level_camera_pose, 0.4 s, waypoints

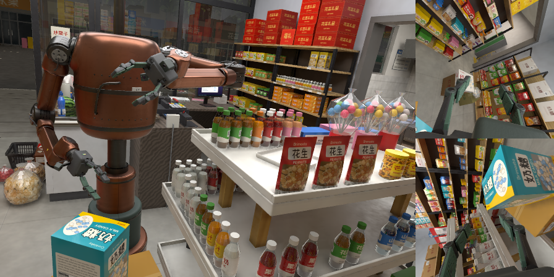R -362 555 984, 75 36 -56, -41 91 4, 80. L -202 114 760, -39 25 -88, -66 -75 8, 80. Camera 1585, 3 30 95, 99 -12 0
R409639496575536444459591504080 L450528440461525412434425508080

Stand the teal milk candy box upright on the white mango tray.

R400648496567535435472593521080 L432562437450551430449417476080
